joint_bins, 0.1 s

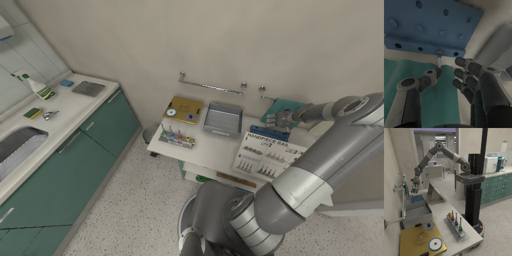R joints 33 47 14 91 15 32 -155, 722 -183 160, 40 20 -90, -23 97 12, 27, tips 0 -26 176, 30 24 178, 0 24 178, -30 24 178. Torso joints 845. Base. Camera 8 180 903, 54 19 -82, 33 -95 0

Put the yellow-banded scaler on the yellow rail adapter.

132 135 132 123 122 127 131 46 128 128 128 128 128 128 128 128 128 128 128 128 128 128 128 128
